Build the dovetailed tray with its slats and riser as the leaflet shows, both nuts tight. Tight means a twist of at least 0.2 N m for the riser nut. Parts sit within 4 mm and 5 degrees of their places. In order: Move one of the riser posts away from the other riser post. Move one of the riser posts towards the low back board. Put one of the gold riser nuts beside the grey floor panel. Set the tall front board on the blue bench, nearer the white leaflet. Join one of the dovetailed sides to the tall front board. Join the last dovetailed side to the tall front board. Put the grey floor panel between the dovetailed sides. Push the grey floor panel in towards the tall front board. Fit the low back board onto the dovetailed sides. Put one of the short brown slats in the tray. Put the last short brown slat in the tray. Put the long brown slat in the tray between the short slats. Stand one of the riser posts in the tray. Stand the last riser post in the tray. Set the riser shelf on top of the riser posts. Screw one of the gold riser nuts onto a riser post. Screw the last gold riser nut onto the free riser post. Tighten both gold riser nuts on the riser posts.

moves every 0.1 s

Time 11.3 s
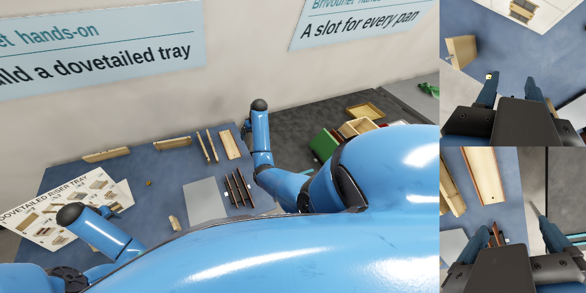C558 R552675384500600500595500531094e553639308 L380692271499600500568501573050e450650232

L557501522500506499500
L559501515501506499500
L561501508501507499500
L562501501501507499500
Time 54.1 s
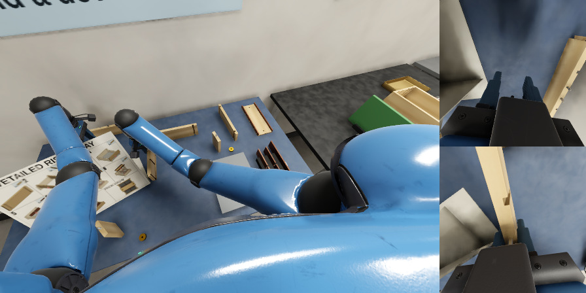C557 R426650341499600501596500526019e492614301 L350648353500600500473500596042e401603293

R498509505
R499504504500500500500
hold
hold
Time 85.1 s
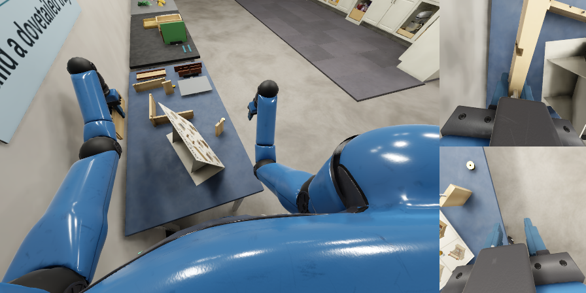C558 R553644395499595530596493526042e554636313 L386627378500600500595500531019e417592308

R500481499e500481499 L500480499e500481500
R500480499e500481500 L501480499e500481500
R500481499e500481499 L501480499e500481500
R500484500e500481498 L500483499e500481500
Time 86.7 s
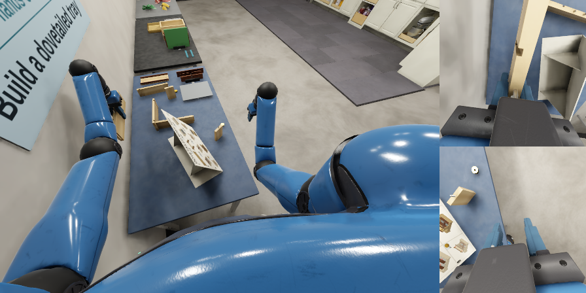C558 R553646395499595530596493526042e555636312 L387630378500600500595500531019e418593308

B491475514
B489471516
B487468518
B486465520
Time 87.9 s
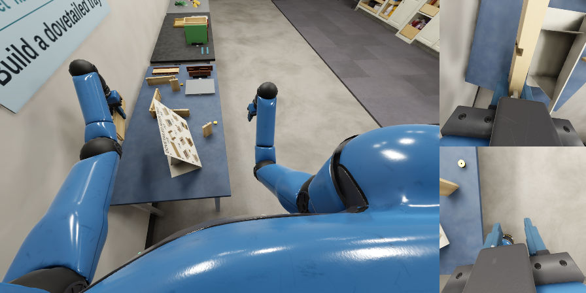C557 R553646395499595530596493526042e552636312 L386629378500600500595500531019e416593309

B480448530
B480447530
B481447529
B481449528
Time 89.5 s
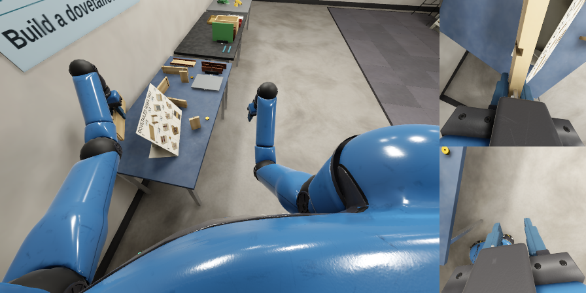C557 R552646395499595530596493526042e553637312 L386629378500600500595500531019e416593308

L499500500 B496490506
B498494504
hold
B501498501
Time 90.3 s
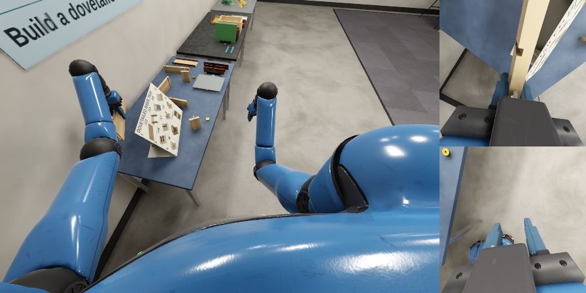C557 R553646395499595530596493526042e554636312 L387629378500600500595500531019e418593308

B509482511
B510479512
B512476514
B514473516
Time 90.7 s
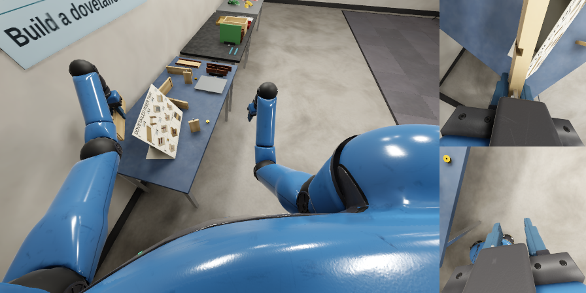C557 R553646395499595530596493526042e553636311 L387629378500600500595500531019e417593308

B515471518
B516468520
B517465522
B519462523
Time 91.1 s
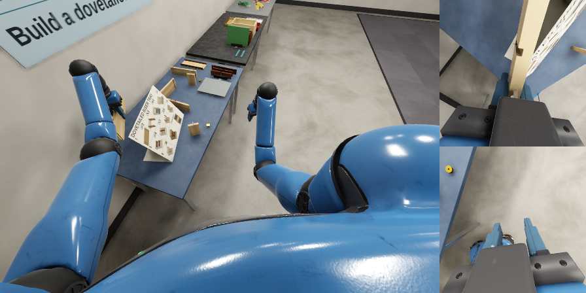C557 R553646395499595530596493526042e553636310 L386629378500600500595500531019e417593307

B520460524
B522457526
B523455528
B524453529
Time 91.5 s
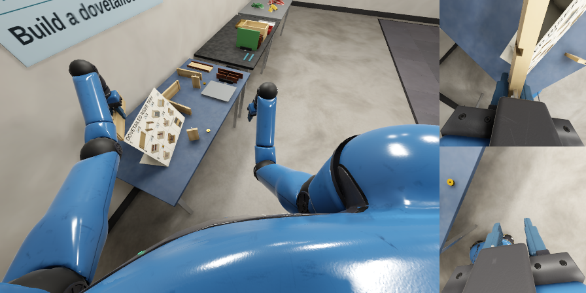C557 R553646395499595530596493526042e553636310 L386629378500600500595500531019e416593307

B525451530
B526449531
B527447532
B528445533
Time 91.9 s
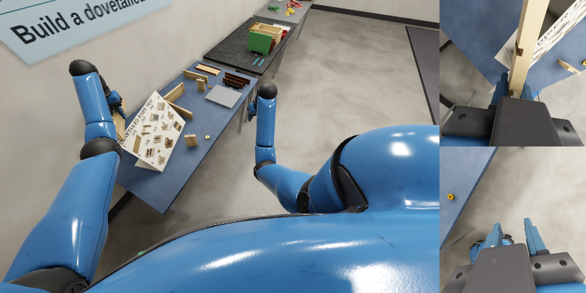C557 R553646395499595530596493526042e554636312 L386629378500600500595500531019e418593308

B529443535
B530442536
B531440537
B532439537
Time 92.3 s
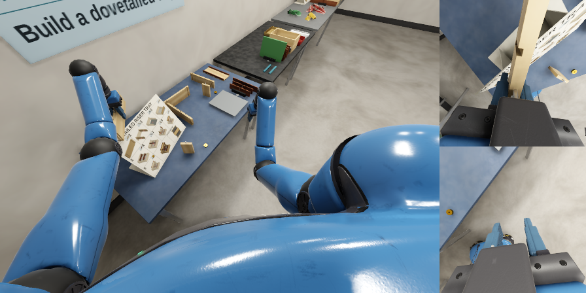C557 R553646395499595530596493526042e554636312 L386629378500600500595500531019e417593308

B532438538
B533437539
B533436539
B534436539
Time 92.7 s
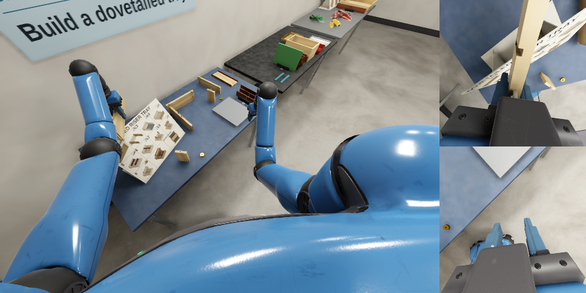C557 R553646395499595530596493526042e554636312 L386629378500600500595500531019e417593308

B534435540
B534435540
B534434541
B535434541
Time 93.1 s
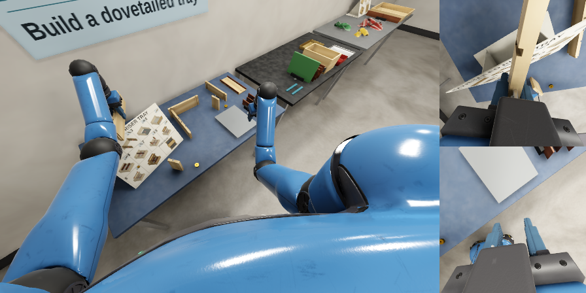C557 R553646395499595530596493526042e554636312 L386629378500600500595500531019e417593308

B535434540
B534435540
B534434540
B534435540
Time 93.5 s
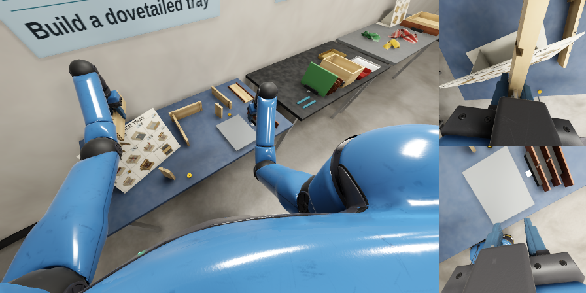C557 R553646395499595530596493526042e554636312 L386629378500600500595500531019e417593308

B534436540
B533437539
B532437538
B532438538
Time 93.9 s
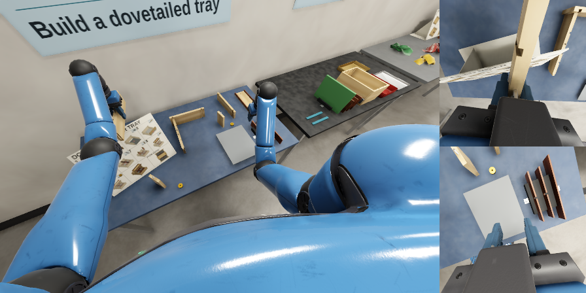C557 R553646395499595530596493526042e552636309 L386629378500600500595500531019e416593307

B532439538
B531440537
B530442535
B529444534
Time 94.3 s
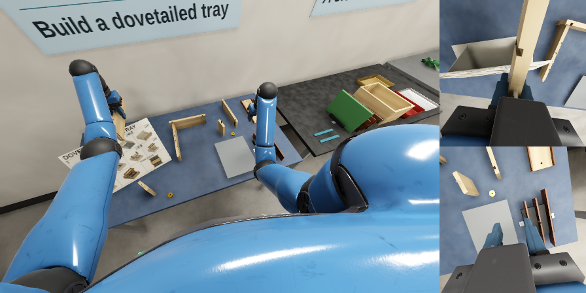C558 R552646395499595530596493526042e553636312 L386629378500600500595500531019e417593308

B528445533
B527447533
B526449532
B525451530
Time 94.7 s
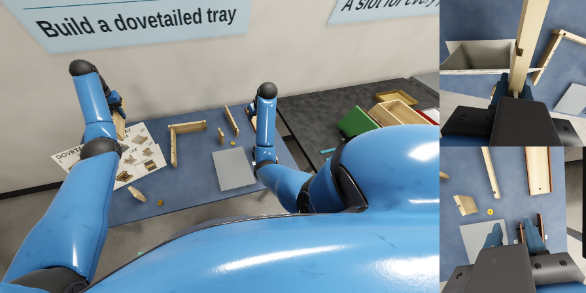C558 R553646395499595530596493526042e552636309 L386629378500600500595500531019e416593307

B524453528
B523455527
B521457526
B520460525
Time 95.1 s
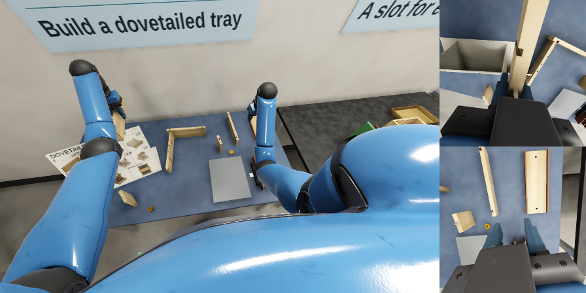C558 R553646395499595530596493526042e554636312 L386629378500600500595500531019e417593308

B519463523
B517465521
B516468519
B515471518
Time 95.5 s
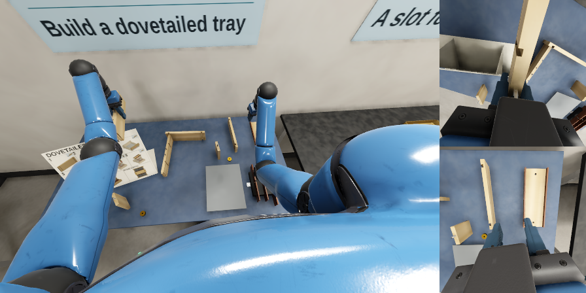C558 R552646395499595530596493526042e553636310 L386629378500600500595500531019e417593307

B513474516
B511476515
B510479513
B509482511
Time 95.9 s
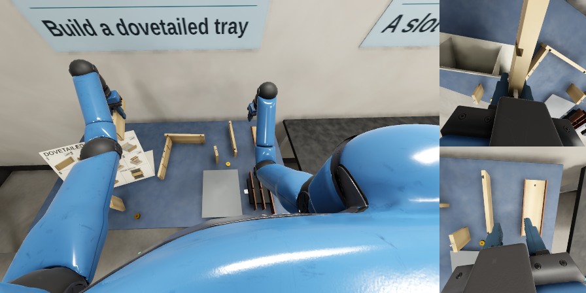C558 R553646395499595530596493526042e553636311 L386629378500600500595500531019e417593307

B507485508
B506488507
B504492505
B503495503
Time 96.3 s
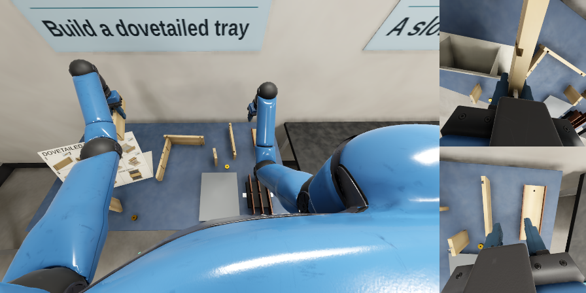C558 R552647395499595530596493526042e553636311 L386629378500600500595500531019e417593307

hold
hold
hold
hold
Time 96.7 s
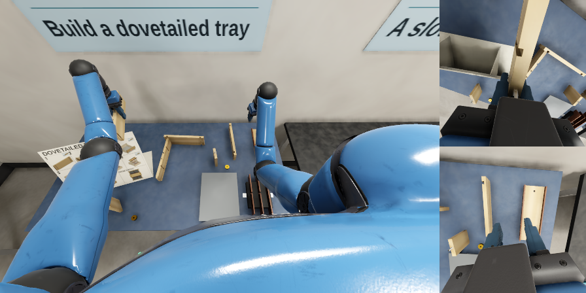C557 R553646395499595530596493526042e554636312 L386629378500600500595500531019e418593308

hold
hold
L510506499500501500500
L522514497500503500500
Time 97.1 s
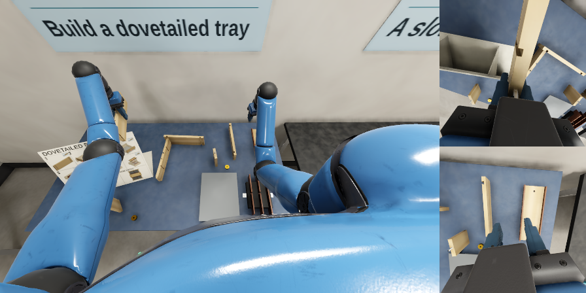C558 R553646395499595530596493526042e554636312 L390631378500600500596500529019e419595308

L535524495501505501500
L544530494503507501500
L549534493500508500500
L551535493497507499500
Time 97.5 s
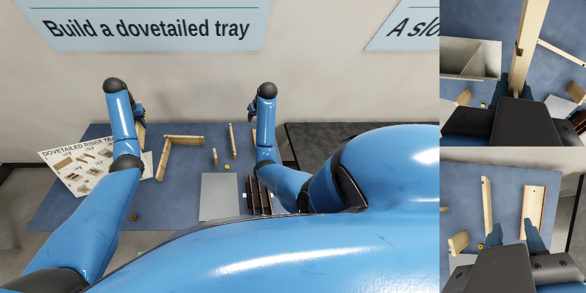C557 R553646395499595530596493526042e554636312 L409645376499600501598501519019e429610303

L552536493498507499500
L551536493500508499500
L550535494500508500500
L551535493500507500500
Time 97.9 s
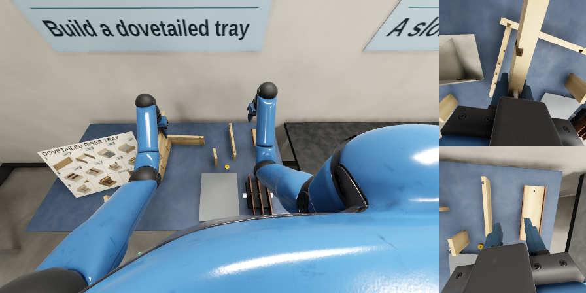C558 R553646395499595530596493526042e554636312 L432662373499600500600501508019e441621297

L549534493500507500500
L545530494500507499500
L535523496500505499500
L522515497500503500500
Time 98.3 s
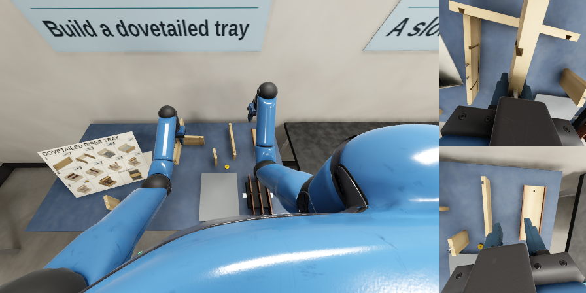C557 R553646395499595530596493526042e553636312 L448673371500600500600500499019e450626292

L510507498500502500500
hold
L500499500
hold
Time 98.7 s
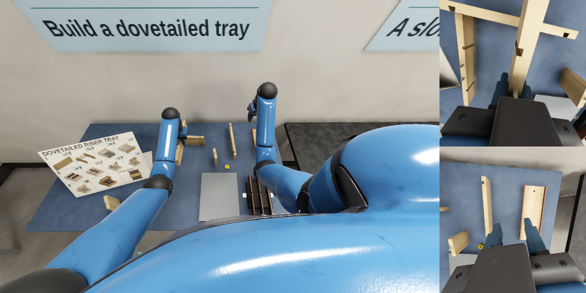C557 R553646395499595530596493526042e554636312 L451676371500600500600500498019e452627291

L502499499
L509501493
L518505487
L527508480
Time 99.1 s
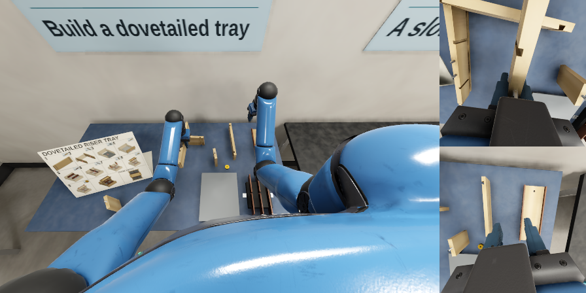C558 R553646395499595530596493526042e554636312 L455677368500600500600500498019e453629288

L534510475
L536510474
L532510478
L521514488
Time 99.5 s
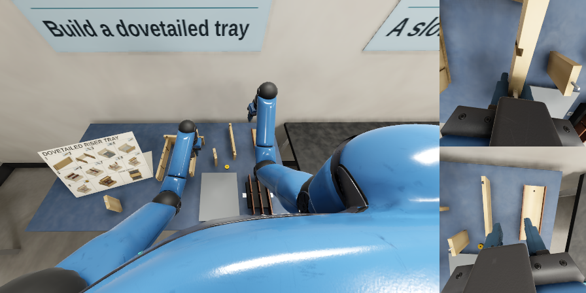C557 R553646395499595530596493526042e553636312 L471682357499600500600501498019e459636280

L510516499
L503512505
L500506506
L500502503
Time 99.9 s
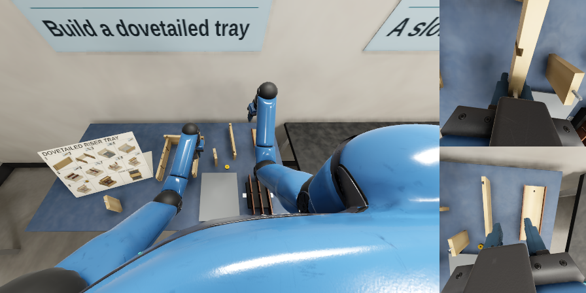C558 R553646395499595530596493526042e554636312 L473687358500600500600500498019e460635280

hold
hold
L500499500
hold
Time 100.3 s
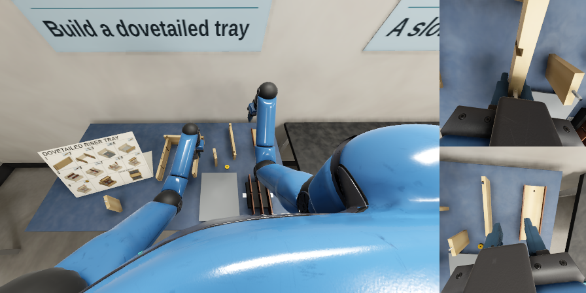C557 R553646395499595530596493526042e554636312 L473687359500600500600500498019e460635280

L500501500
L500504500
L500504500500501500500
L500502499
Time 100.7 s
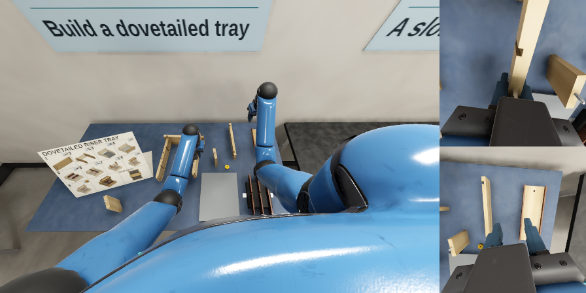C557 R553646395499595530596493526042e554636312 L473689359500600500600500497019e460635280

L500501499
L500502500
L500501500
hold
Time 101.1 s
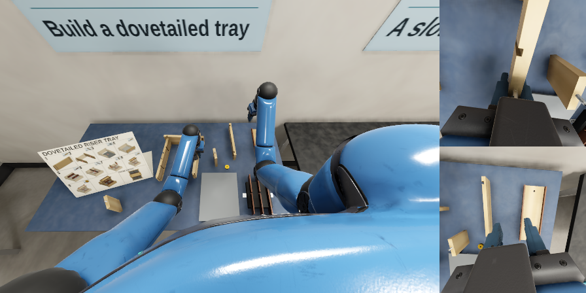C557 R553646395499595530596493526042e554636312 L473690359500600500600500497019e460635280

hold
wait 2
L499499499
hold
hold
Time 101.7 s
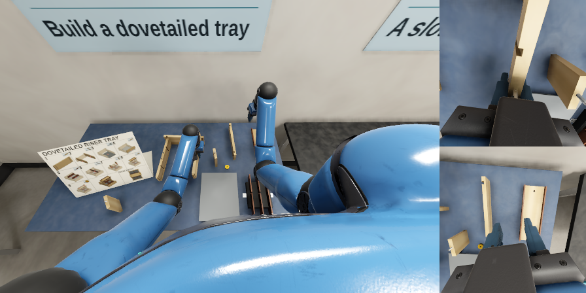C557 R553646395499595530596493526042e554636312 L473690358500600500600500497019e460635280

hold
L500507500500499500500
L500516500
L500521499
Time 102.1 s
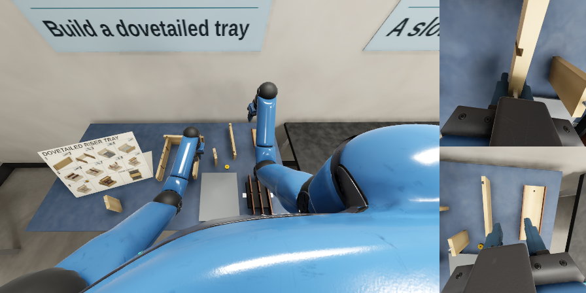C557 R553646395499595530596493526042e554636312 L473695359500600500600500497019e460635280

L500522500
L500523500
L500522500
L500516499
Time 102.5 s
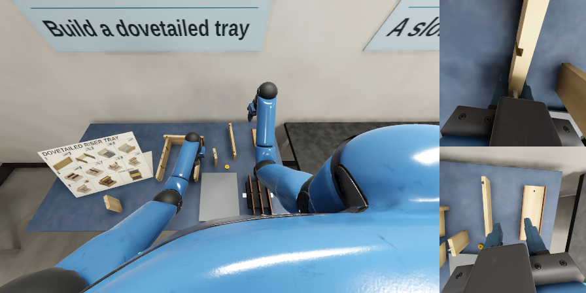C557 R553646395499595530596493526042e554636312 L473705358500600500600500497019e460635280

L500510499
hold
L500500500
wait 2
L500501500500500500523
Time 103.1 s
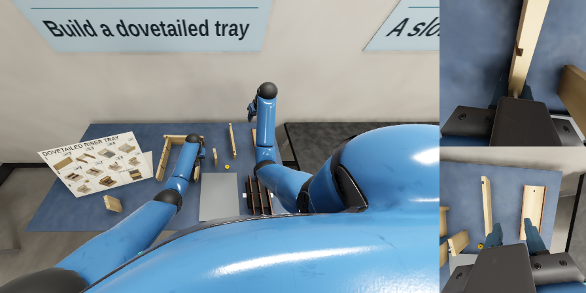C557 R553646395499595530596493526042e554636312 L473707359500600500600500497019e460635281

hold
hold
hold
hold
